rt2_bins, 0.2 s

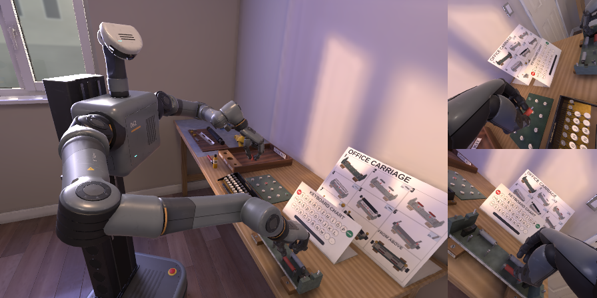R 666 -196 95, 12 8 -99, 80 58 14, 18, tips 17 30 123, 25 64 125, 6 64 124, -13 40 65. L 525 198 194, 4 5 -100, -100 6 -4, 7, tips 17 -34 124, 25 -60 124, 6 -56 125, -13 -41 60. Base. Camera 542 -719 630, -15 90 -41, 98 18 5

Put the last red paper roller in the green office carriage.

0 111 117 158 126 130 129 212 128 129 128 128 128 128 128 128 128 128 128 128 141 87 118 131 125 143 255 128 128 128 128 128 128 128 128 128 128 128 128 128 128 128
